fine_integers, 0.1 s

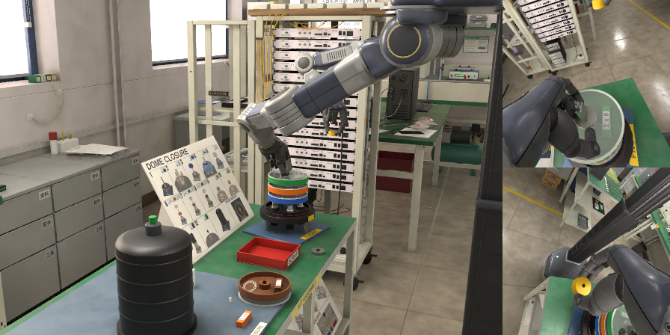R 410 -365 287, 0 0 -100, -95 32 0, 24, tips 14 24 125, 23 64 125, 6 64 126, -10 43 56, -22 42 51. L 477 -144 182, -36 -9 -93, -23 97 0, 27, tips 16 -18 107, 16 -76 108, 6 -43 74, -10 -40 66, -21 -39 60. Base. Camera -111 1341 611, 42 -87 -25, -90 -44 0
40966,-36453,28712,18293,-25520,-17,2428,1447,2437,12487,2295,6360,12528,619,6371,12557,-1050,4312,5609,-2186,4186,5091,47661,-14362,18226,3253,-27394,647,2665,1588,-1818,10663,1607,-7616,10791,625,-4349,7415,-977,-4003,6601,-2140,-3883,5990,0,0,0

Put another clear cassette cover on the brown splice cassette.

40978,-36430,28721,18294,-25517,-19,879,1606,3732,12234,2179,5587,12291,615,5914,12414,-1073,4342,5600,-2143,4187,5084,47674,-14305,18147,3256,-27389,621,2503,1633,-2013,10669,1657,-7366,10741,627,-4363,7386,-979,-4010,6587,-2120,-3883,5993,6,-7,0
